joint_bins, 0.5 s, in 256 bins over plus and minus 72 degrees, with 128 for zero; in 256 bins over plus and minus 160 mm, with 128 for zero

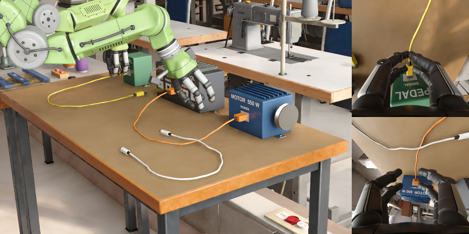R joints 13 -33 53 85 153 91 43, 497 -293 124, 47 -11 -88, -8 98 -16, 34, tips 18 -25 146, 18 25 146, -18 26 147, -18 -25 147. L joints 21 -2 38 61 132 117 37, 478 393 60, -2 16 -99, -15 98 16, 0, tips 19 2 147, 18 -8 148, -18 -13 146, -18 12 146. Torso joints 799. Base. Camera -135 -1638 573, 36 88 -31, 92 -39 -3

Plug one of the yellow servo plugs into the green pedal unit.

128 128 128 128 128 128 128 67 128 128 128 128 128 128 128 128 128 128 128 128 127 134 125 123 129 126 130 1 128 128 128 128 128 128 128 128 128 128 128 128 128 128 128 128
